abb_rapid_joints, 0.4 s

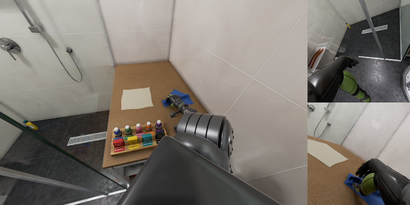R joints -27 9 54 110 57 -28 -26, 293 -585 860, 56 -27 -79, 65 -46 61, 23, tips 15 27 124, 21 66 125, 4 66 125, -13 66 122, -28 68 109. L joints -30 42 -3 120 22 -58 26, 280 320 724, -17 1 -99, -99 0 17, 96, tips 15 12 123, 21 -106 124, 4 -106 125, -13 -107 122, -28 -104 102. Torso joints 444. Base. Head -55 45. Camera 65 -67 1416, 41 -58 -71, -82 -57 0
T_ROB_R: MoveAbsJ [-27.1,9.2,53.7,110.1,57.4,-27.9,-26.3], vmax, fine, tool0;
T_ROB_R: g_MoveTo 23.2;
T_ROB_R: Set_thumb [15.1,27.5,124.1];
T_ROB_R: Set_index [20.9,65.8,125.3];
T_ROB_R: Set_middle [4.2,65.7,124.9];
T_ROB_R: Set_ring [-12.7,66.4,121.7];
T_ROB_R: Set_little [-27.8,68.5,109.0];
T_ROB_L: MoveAbsJ [-30.0,42.1,-2.6,120.5,22.4,-57.9,25.8], vmax, fine, tool0;
T_ROB_L: g_MoveTo 96.0;
T_ROB_L: Set_thumb [15.0,12.0,123.1];
T_ROB_L: Set_index [21.1,-105.7,124.2];
T_ROB_L: Set_middle [4.0,-106.2,125.3];
T_ROB_L: Set_ring [-12.6,-106.9,121.5];
T_ROB_L: Set_little [-28.2,-104.4,102.2];
Set_torso [443.9];
Set_base [0.0,0.0,0.0];
Set_head [-54.9,45.0];

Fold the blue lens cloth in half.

T_ROB_R: MoveAbsJ [-24.8,10.4,58.4,117.7,46.0,-44.6,-13.3], vmax, fine, tool0;
T_ROB_R: g_MoveTo 23.4;
T_ROB_R: Set_thumb [15.0,27.6,124.1];
T_ROB_R: Set_index [20.8,66.4,124.8];
T_ROB_R: Set_middle [4.0,66.2,124.6];
T_ROB_R: Set_ring [-12.9,66.7,121.9];
T_ROB_R: Set_little [-27.7,68.5,108.9];
Set_base [0.0,0.1,0.0];
